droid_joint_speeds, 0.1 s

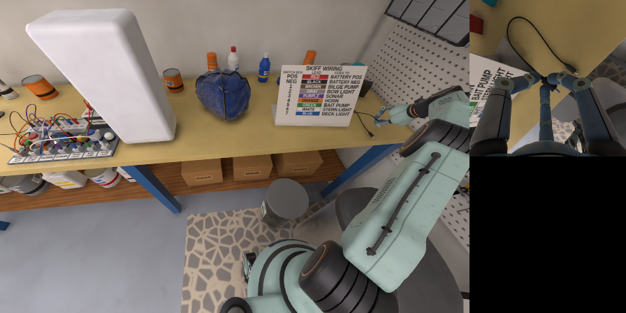R joints 52 63 38 32 56 111, 566 -559 104, 54 -4 -84, -84 -9 -53, 15, tips 0 -22 147, 12 1 144, -12 1 144. Torso joints 317. Base. Head -5 55. Camera 41 204 639, 57 -5 -82, -9 -100 0

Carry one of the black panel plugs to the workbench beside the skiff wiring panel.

[0.04, -0.40, 0.13, 0.03, -0.07, -0.34, 1.00, 0.000, 0.000, 0.000, 0.000, 0.000, 0.000, 0.000, 0.000, 0.000, 0.000, 0.000, 0.000, 0.00, 0.00, 0.00]
